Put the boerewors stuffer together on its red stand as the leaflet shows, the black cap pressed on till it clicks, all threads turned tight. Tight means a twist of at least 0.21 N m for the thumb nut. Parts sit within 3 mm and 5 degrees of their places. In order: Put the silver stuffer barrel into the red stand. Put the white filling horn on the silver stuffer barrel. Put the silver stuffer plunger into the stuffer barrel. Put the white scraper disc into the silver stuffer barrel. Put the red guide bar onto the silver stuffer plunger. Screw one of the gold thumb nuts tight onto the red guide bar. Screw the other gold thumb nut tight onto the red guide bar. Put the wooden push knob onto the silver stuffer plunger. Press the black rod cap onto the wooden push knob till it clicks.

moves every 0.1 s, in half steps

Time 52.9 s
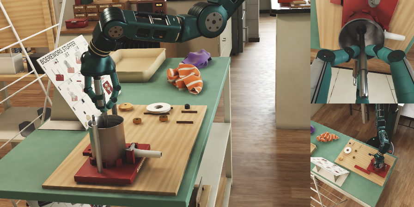C519 R455605552502600500586498449012t500486652i513507653m487507653e530554566

Rt500491500i508505500m492504500
Rt500488500m491505500
R500494500t500493501m494504500
R500482500i502501500m498501500
R500460500
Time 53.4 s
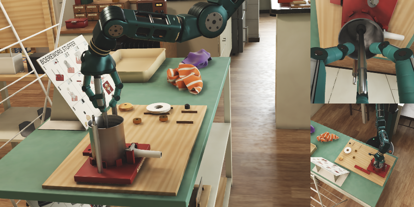C519 R455604552502600500586498449031t500476652i520512653m480512652e530554566

R500434500t500501500
R500416504t500494500i505503500m495503500
R504410511t500489500i510506500m490506500
R514422527500502500500t500484500i514508500m486508500
R525450550500506500500t500483500i516509500m484509500
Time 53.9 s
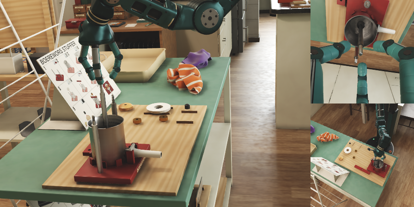C519 R456583554501600499585499448050t500466653i529516653m471517652e528551566

R534490568502508499500t500482500i516509500m484509500
R538524580502508499500t500482500i516509500m484509500
R539544582500506500500t500483500i516509500m484509500
R538550580500506500500
R538552580500508500500
